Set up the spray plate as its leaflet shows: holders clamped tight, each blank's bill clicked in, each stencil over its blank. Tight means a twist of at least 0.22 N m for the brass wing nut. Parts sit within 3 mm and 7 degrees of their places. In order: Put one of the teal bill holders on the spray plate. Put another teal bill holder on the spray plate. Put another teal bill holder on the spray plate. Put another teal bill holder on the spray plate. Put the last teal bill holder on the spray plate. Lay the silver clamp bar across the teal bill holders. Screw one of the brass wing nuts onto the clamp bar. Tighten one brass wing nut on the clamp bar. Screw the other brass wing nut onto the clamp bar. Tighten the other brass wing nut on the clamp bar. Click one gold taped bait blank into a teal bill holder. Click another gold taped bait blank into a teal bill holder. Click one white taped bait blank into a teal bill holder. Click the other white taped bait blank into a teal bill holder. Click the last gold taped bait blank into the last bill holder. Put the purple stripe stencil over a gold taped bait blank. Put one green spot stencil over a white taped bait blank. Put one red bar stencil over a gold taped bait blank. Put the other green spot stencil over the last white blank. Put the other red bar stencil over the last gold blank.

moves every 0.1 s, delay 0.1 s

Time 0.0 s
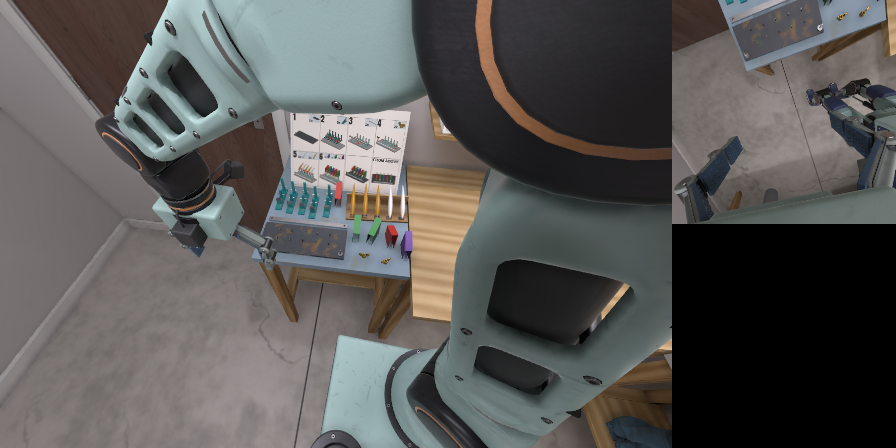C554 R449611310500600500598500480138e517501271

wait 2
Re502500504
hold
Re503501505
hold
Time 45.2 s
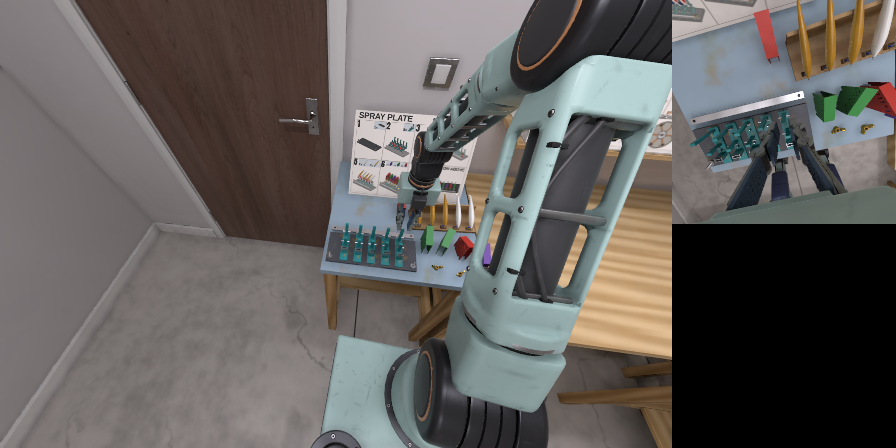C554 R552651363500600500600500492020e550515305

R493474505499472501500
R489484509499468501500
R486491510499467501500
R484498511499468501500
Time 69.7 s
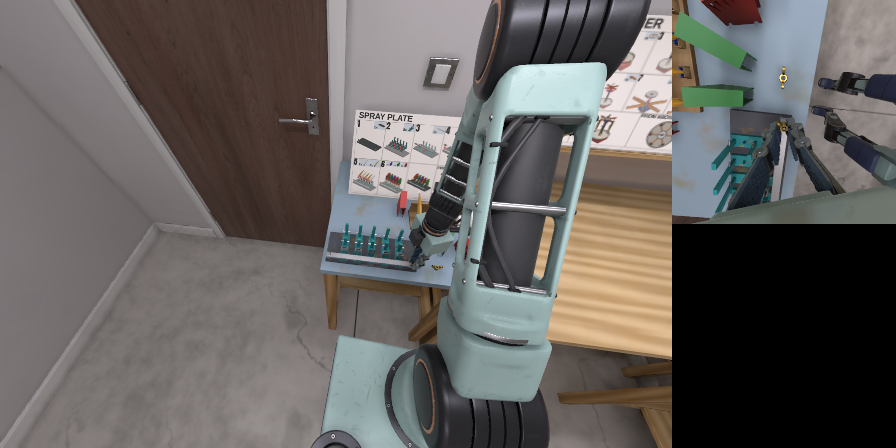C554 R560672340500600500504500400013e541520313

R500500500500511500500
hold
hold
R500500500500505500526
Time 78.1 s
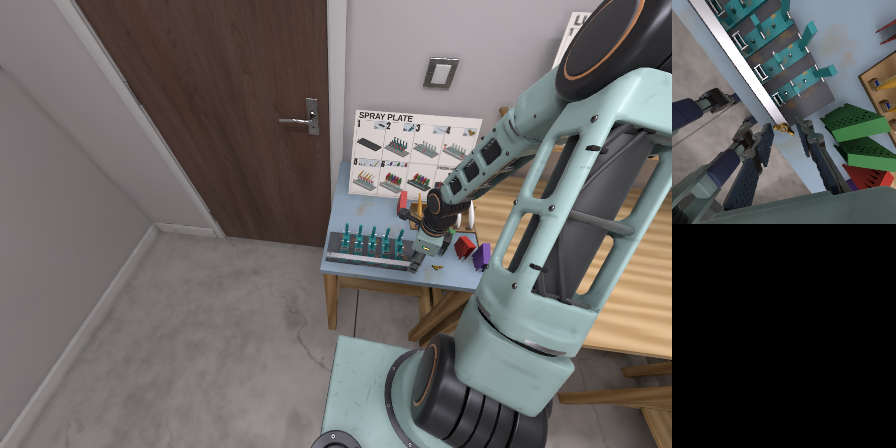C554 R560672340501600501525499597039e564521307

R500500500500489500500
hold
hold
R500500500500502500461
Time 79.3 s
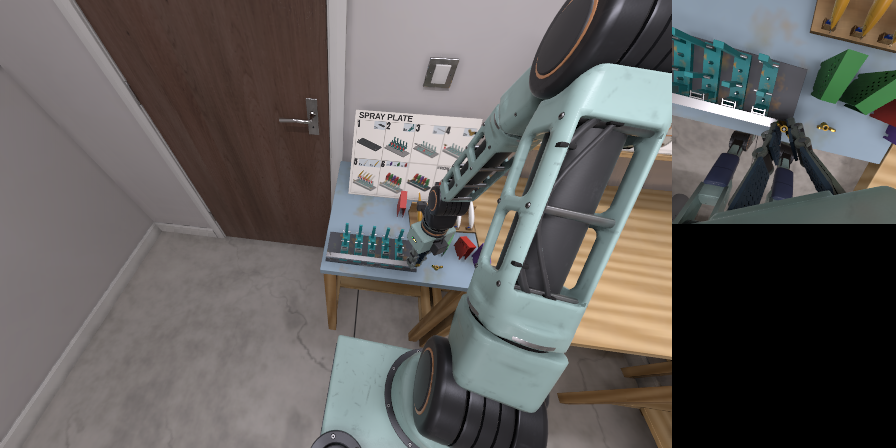C554 R560672340501600500599499517013e555520310

R500500500499556500500
R500500500500556500500
R500500500500556500500
R500500500500556500500
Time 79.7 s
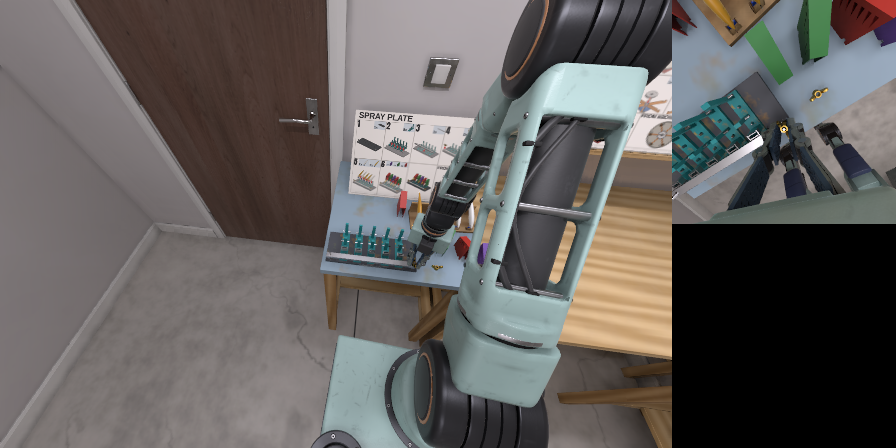C554 R560672340500600500577500436013e548520312

R500500500500556500500
R499500500500557500500
R499500500500553500525
R499500500500538500500
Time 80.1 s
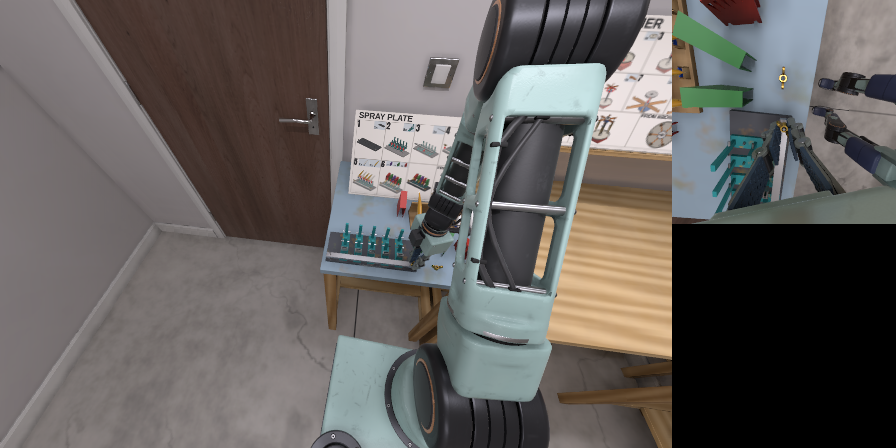C554 R560672340500600500504500400014e541521313

R499500500500517500500
R501500500500483500500
R501500500500455500500
R501500500500443500500
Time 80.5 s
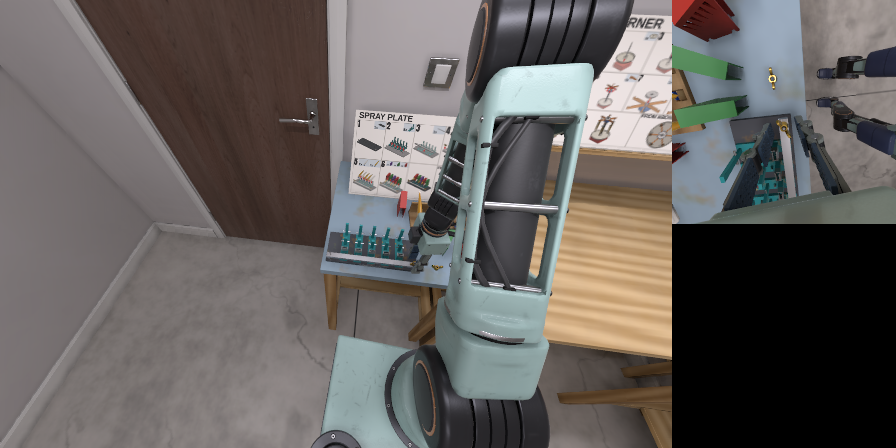C554 R560672340500600500510500401039e541521313

R500500500500441500500
R500500500500441500500
R500500500500442500500
R500500500500441500500
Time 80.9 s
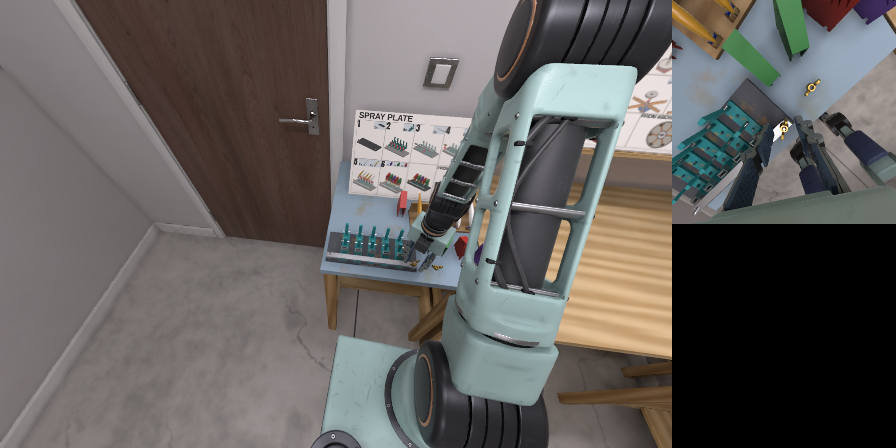C554 R560672340500600500590499456039e550520311

R500500500500442500500
R500500500500442500500
R500500500500441500500
R500500500500442501500
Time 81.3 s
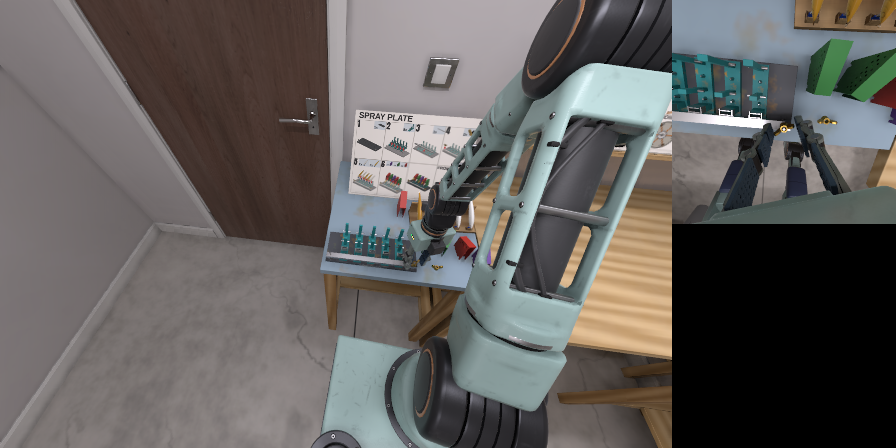C554 R560672340501600500591499542039e557520309

R500500500500441501500
R500500500500441500500
R500500499500446500461
R500500500500468500500
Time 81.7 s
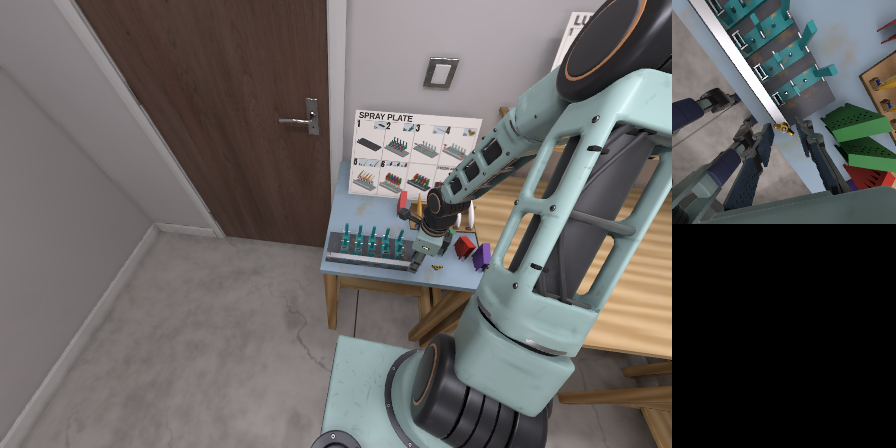C554 R560672340500600500525500597038e565521307

R500500500500496500500
R500500500500525500500
R500500500500547500500
R500500500500555500500
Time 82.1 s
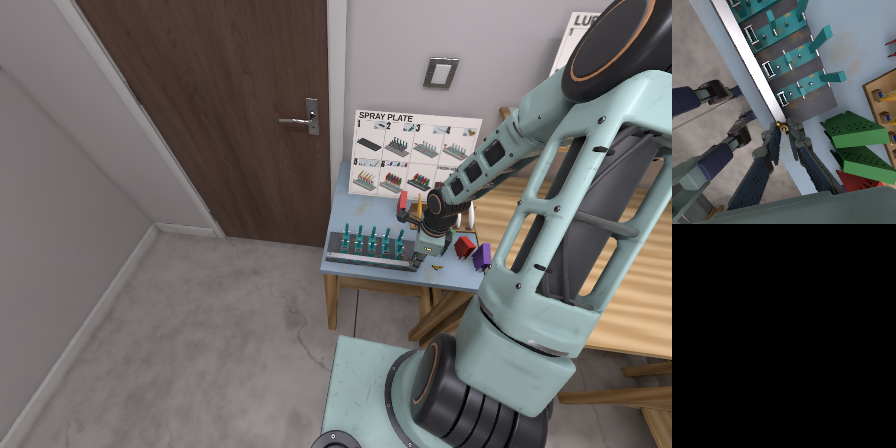C554 R560672340500600500551500586014e562521308

R500500500500557500500
R500500500500557500500
R500500500500556500500
R500500500499556500500
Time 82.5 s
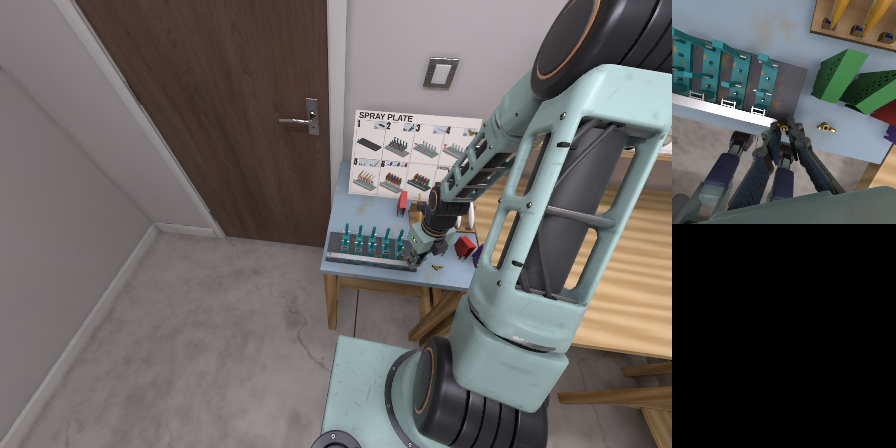C554 R560672340500600500596500527013e557520309

R500500500499557500500
R500500500500556500500
R500500500500556500500
R500500500500555500500
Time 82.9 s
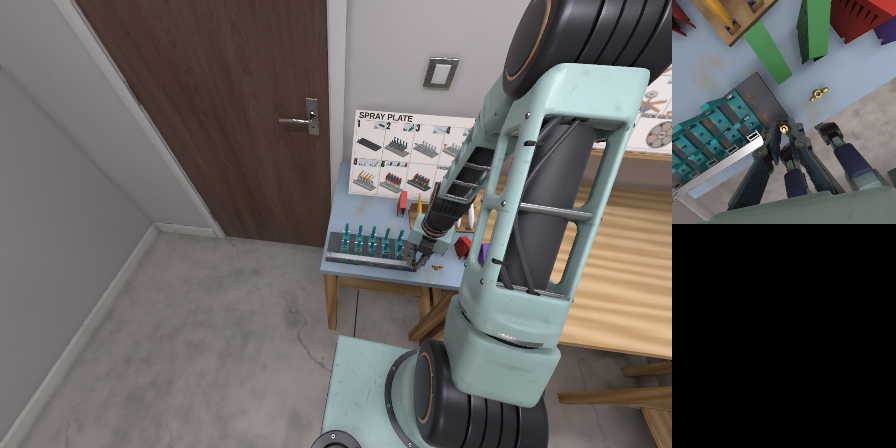C554 R560672340500600500583500444013e550520311

R500500500499556500500
R500500500499557500500
R499500500500553500525
R499500500500537499500e482503504
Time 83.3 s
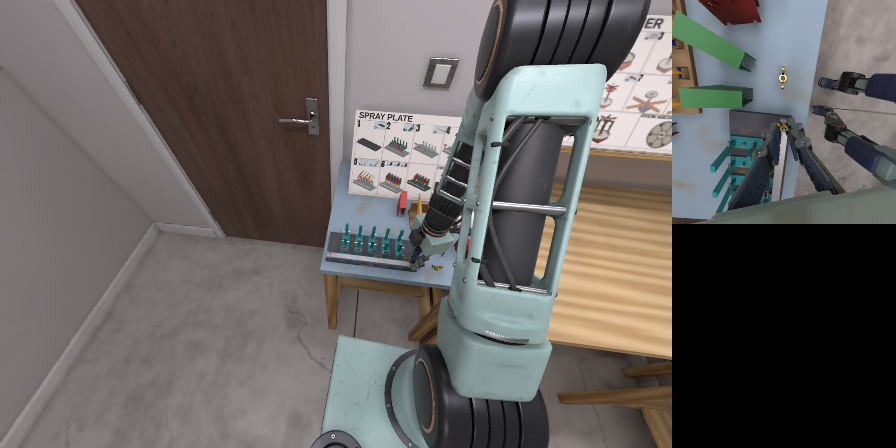C554 R560672340499600500513500401013e543521313

R500500500499517499500
R500500500500484500500
R501500500500455500500
R501500500500442500500
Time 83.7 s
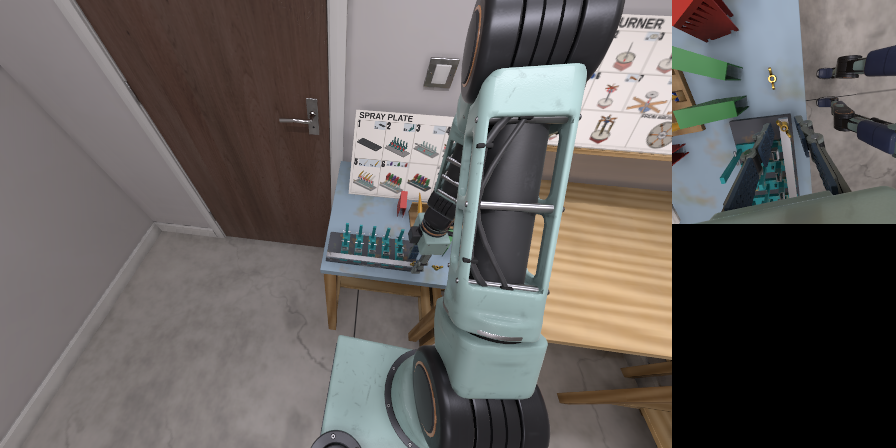C554 R560673340500600499521500402039e542521313

R499500501500440500500
R500500500500441500500
R500500499500442500500
R500501499500441500500
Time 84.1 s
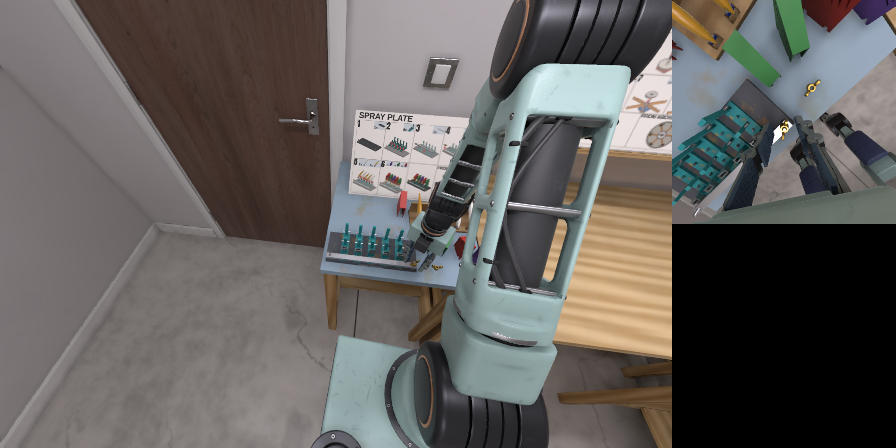C554 R560672340501600500590499456039e549520311

R500501500500442500500
R500501499500441500500
R500501499500441500500
R500501499499442500500
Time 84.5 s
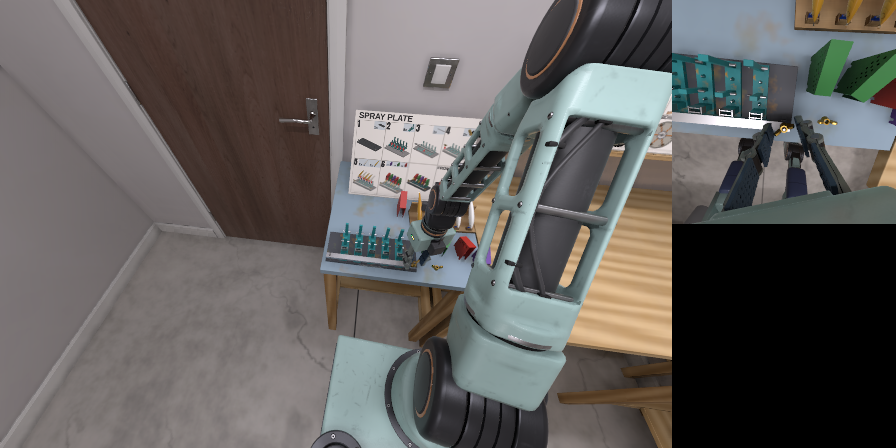C554 R560672340501600501591499542039e556520309

R500500500499441500500
R500500500500441500500
R500500500501446500461
R500500500500469500500
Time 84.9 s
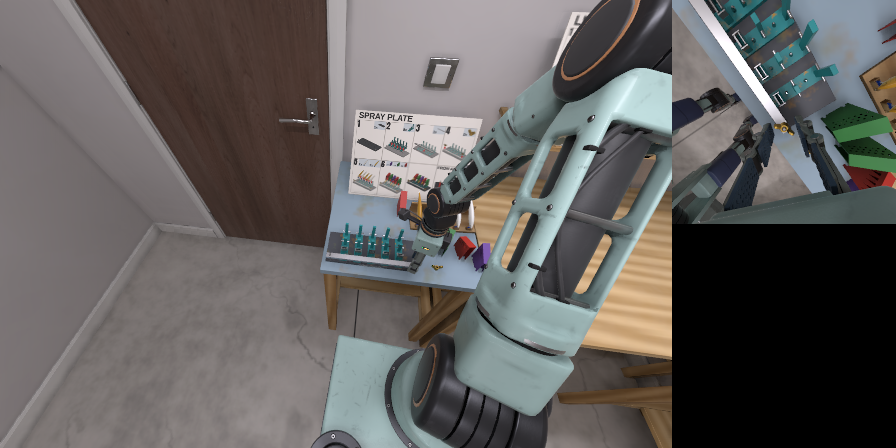C554 R560672340501600501526499597038e564521307

R500500501500495500500
R500500501500523500500
R500500500500544500500
R500500500500554500500
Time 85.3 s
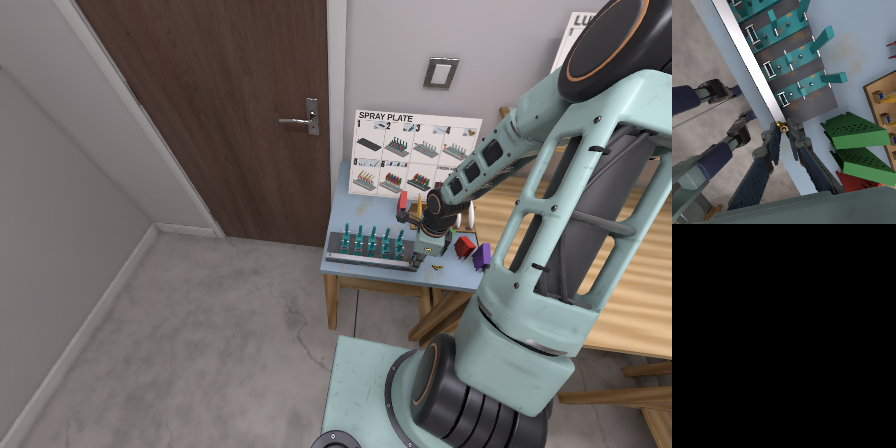C554 R560673340500600500549500587014e562521308

R500500500500555500500
R500500500500554500500
R500500500500553500500
R500500500500554500500
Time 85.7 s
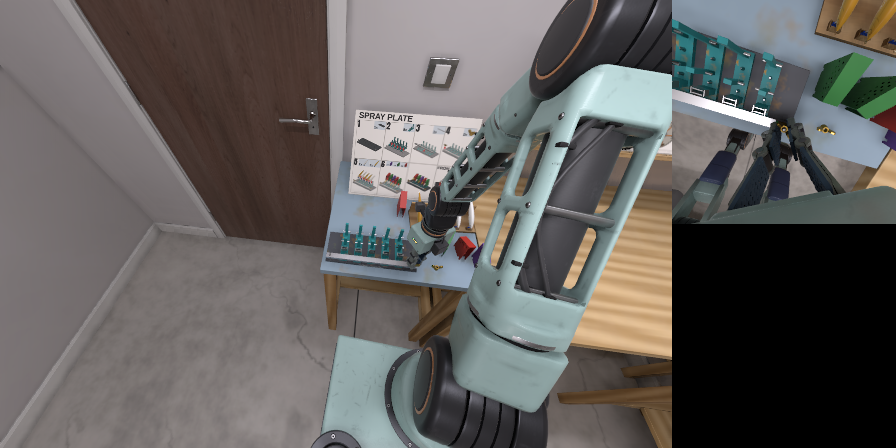C554 R560673340500600500598500522013e555520310

R500500500499554500500
R500500500499554500500
R500500500500554500500
R500500499500554500500
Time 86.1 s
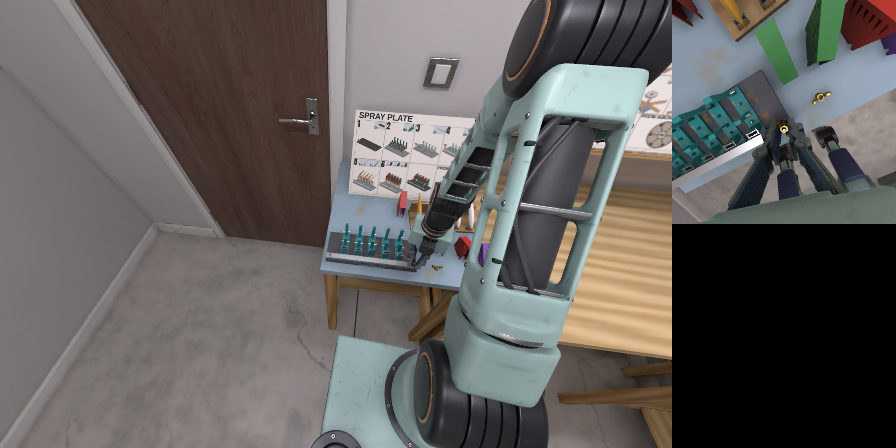C554 R560673340500600500588500452013e550520311

R500500500500553500500
R499500500499553500500
R499500500499550500500
R499500500500531500500
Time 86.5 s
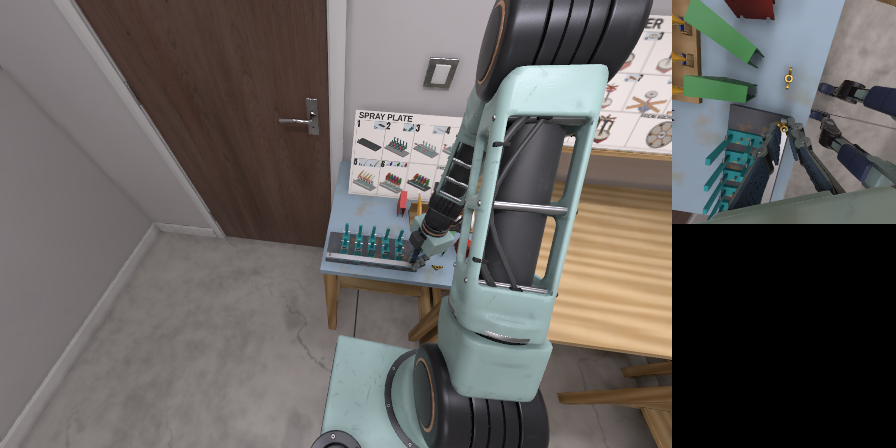C554 R560673340500600500526500403013e544521313

hold
hold
R499500500500505500500
R499500500500510500500
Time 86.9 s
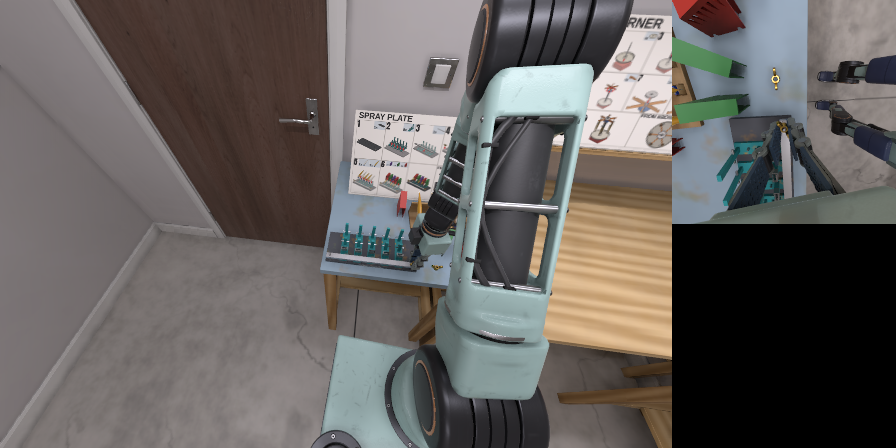C554 R560673340499600500504500400013e541521314

R499500500500512500500
R499500500500513500500
R499500500500513500500
R499500500500512500500
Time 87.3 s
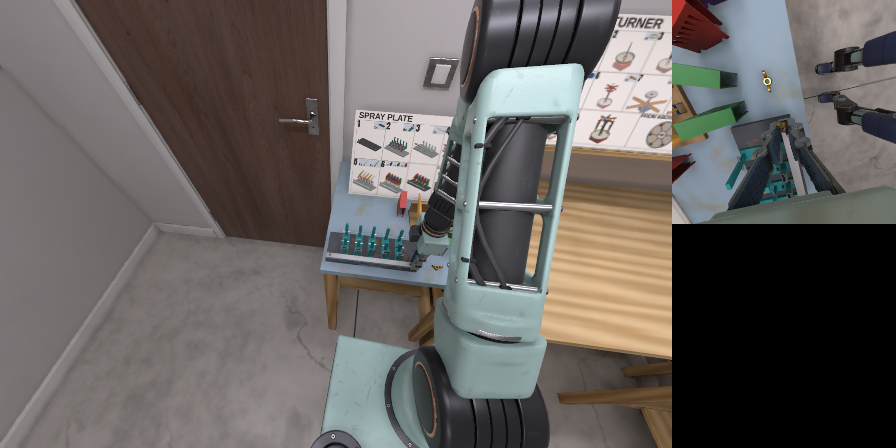C554 R560673340499600500484500401013e539521314

R499500500500513500500
R499500500500513500500
R499500500500513500500
R499500500500513500500
